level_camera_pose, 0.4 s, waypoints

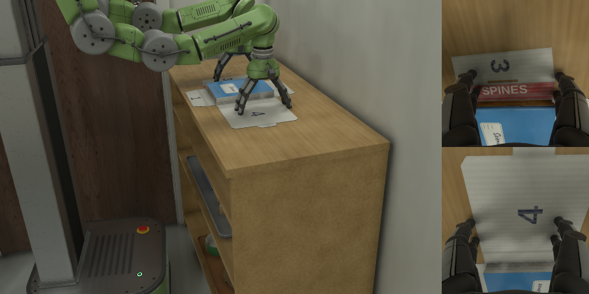R 99 532 1358, -1 100 0, -97 -2 -25, 126, tips 19 -76 146, 18 74 147, -18 74 147, -18 -76 146. L 31 528 1635, -8 100 3, 99 7 12, 126, tips 18 75 146, 18 -74 147, -18 -74 147, -18 79 144. Base. Camera 545, -2 44 90, 100 5 0
R525633590499600500403498475126t500500500i500500500m500500500r500500500 L508632659492600503599507512126t500500500i500500500m500500500r500500500 B500500500

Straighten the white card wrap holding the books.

R518634588498600499403498475126t500503501r500505501 L501633656491600503599509512126t500498501r500490504 B500499500
